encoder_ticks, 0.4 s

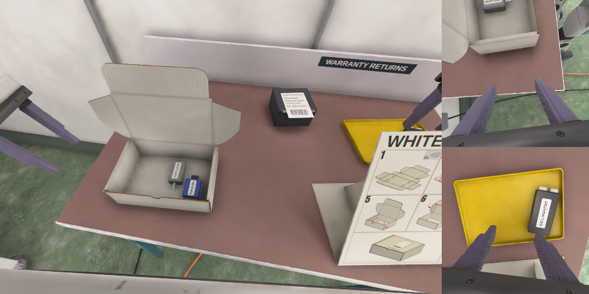R joints 102 58 -110 58 101 -84 10, 530 -519 106, 1 0 -100, -19 -98 -1, 70. L joints 100 84 -100 103 110 -84 -76, 388 384 119, -1 -34 -94, -100 5 0, 70. Torso joints 385. Head 3 53. Camera 144 4 495, 60 3 -80, 5 -100 0
3206,2708,792,2711,3198,1096,2157,70,3180,3007,913,3216,3301,1091,1187,70,385,2081,2654

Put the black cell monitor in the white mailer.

3155,2681,775,2541,3237,1147,2020,70,3183,3007,916,3215,3303,1085,1187,70,382,2080,2654
